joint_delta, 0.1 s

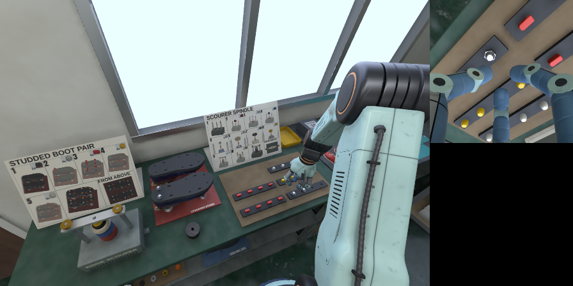R joints 40 35 109 8 33 -63, 357 -306 100, 1 1 -100, 96 29 1, 22, tips 0 -20 147, 17 10 146, -16 9 146. Torso joints 309. Base. Camera 47 181 767, 69 -26 -68, -35 -94 0

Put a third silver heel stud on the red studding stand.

R550551444495507355501t500500500i500501500m500500500 B500500500
